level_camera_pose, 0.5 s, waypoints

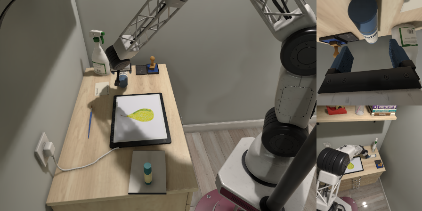R -199 610 1044, -7 75 66, -99 0 -10, 80. Camera 712, 0 64 77, 100 0 0
R450653511493575566401500490080

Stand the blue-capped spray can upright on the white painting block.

R450658513493575566401500490080
